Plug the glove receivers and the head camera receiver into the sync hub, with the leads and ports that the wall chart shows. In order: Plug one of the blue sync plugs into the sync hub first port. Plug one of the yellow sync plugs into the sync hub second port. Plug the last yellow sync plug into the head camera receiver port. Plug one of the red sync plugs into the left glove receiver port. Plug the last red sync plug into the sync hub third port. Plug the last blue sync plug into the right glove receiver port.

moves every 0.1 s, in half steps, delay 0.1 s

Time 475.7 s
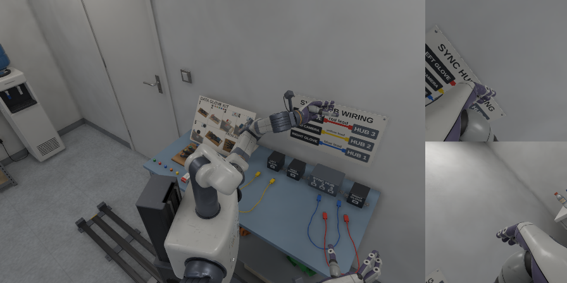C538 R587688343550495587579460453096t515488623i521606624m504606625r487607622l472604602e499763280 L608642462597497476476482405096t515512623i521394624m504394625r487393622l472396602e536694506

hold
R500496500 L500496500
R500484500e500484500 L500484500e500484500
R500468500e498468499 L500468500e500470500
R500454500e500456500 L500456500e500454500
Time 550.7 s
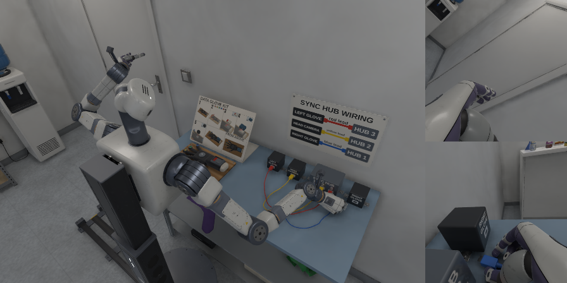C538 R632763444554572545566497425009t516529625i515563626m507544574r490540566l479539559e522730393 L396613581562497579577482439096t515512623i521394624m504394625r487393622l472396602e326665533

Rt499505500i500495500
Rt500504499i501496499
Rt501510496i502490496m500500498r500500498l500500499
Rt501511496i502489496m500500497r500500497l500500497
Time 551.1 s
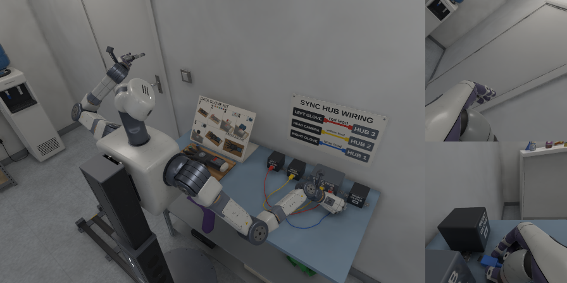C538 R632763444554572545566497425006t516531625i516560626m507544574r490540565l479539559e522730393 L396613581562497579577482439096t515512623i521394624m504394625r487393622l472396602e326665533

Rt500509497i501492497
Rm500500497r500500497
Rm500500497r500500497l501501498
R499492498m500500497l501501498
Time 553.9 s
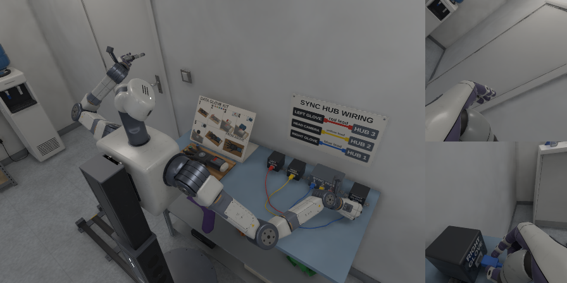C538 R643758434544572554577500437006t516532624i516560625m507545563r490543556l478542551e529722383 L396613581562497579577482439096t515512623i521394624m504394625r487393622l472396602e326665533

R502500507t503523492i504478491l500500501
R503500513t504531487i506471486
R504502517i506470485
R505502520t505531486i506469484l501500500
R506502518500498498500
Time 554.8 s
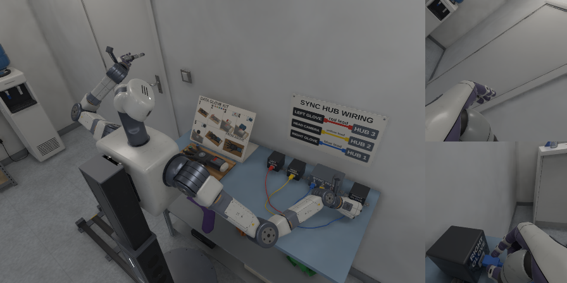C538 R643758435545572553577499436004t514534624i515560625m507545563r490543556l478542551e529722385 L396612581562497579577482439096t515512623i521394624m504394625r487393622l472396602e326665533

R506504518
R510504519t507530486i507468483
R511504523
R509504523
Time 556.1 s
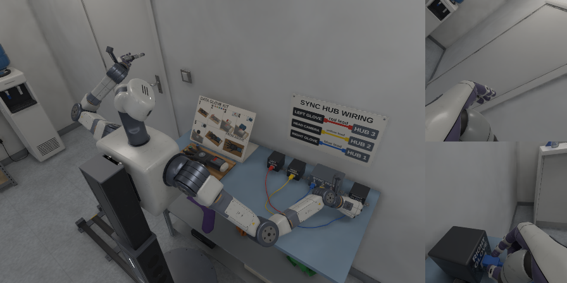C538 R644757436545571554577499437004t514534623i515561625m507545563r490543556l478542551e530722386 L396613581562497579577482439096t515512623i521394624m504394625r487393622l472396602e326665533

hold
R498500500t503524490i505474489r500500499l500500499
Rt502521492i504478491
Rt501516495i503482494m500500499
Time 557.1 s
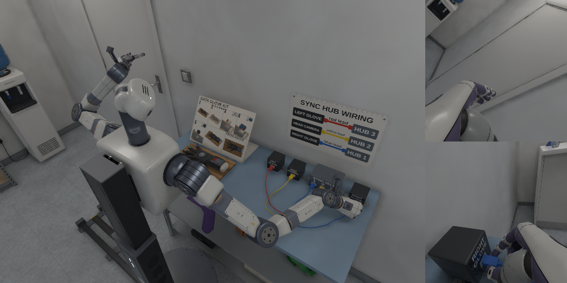C538 R643757436545571554578499437008t515532624i515564626m507545563r490543555l478542550e529722385 L396613581562497579577482439096t515512623i521394624m504394625r487393622l472396602e326665533

Rt500478500i500523499m500497504r500499504l500499503
R496490493t500481500i500518499m499499504r500498507l501498506
R488474483i500510500m499498508l501499504
R475452469t500496500m499500506l501498504e491490446
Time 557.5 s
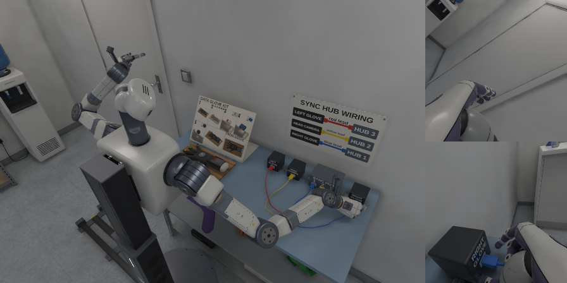C538 R642755434545571554578499437037t515512624i515584625m506543568r490541562l478540555e529722383 L397613581562497579577482439096t515512623i521394624m504394625r487393622l472396602e326665533

R464434454m500500506r500500502l501498503e484484424
R454424443r500500502
R449424438r500500502l500500502
R446426435r500500502
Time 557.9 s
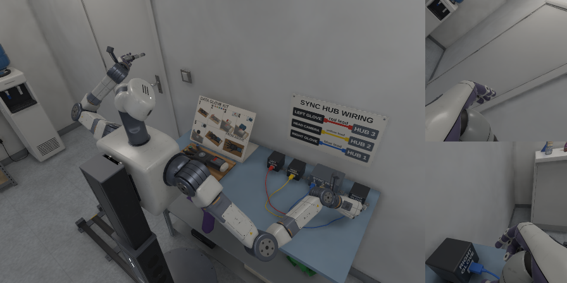C538 R634741424545571554577499437038t515510624i515583625m506543574r490541564l479538558e524719367 L396613581562497579577482439096t515512623i521394624m504394625r487393622l472396602e326664533

R446430435
R452440443r500499501l500501501
R462454454e475482451
R477472470
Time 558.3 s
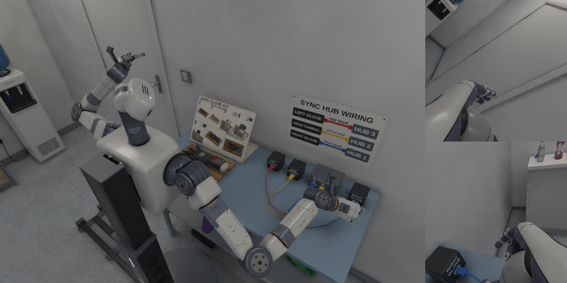C538 R625730413545571554578499437038t515510624i515583625m506543574r490540566l478539559e519716356 L396613581562497579577482439096t515512623i521394624m504394625r487393622l472396602e326664533

R491488485
hold
hold
R500500500
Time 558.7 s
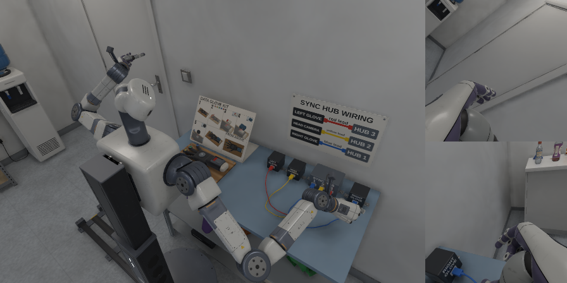C538 R623727410545571554578499437038t515510624i515583625m506543574r490540566l478539560e516715352 L396613581562497579577482439096t515512623i521394624m504394625r487393622l472396602e326664533

hold
hold
hold
hold
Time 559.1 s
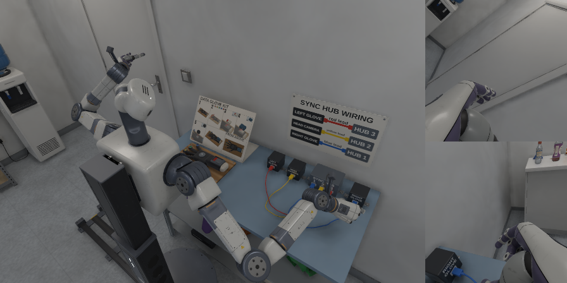C538 R623727410545571554578499437038t515510624i515583625m506543574r490540566l478539560e516715352 L396613581562497579577482439096t515512623i521394624m504394625r487393622l472396602e326664533

hold
hold
hold
hold
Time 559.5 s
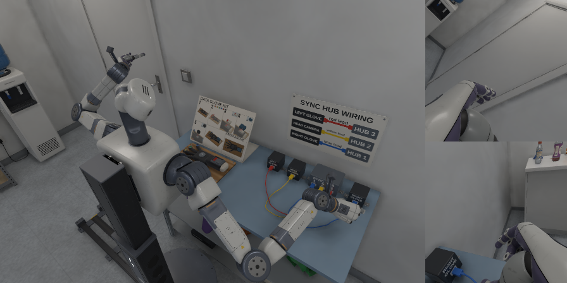C538 R623727410545571554578499437038t515510624i515583625m506543574r490540566l478539560e516715352 L396613581562497579577482439096t515512623i521394624m504394625r487393622l472396602e326664533

done
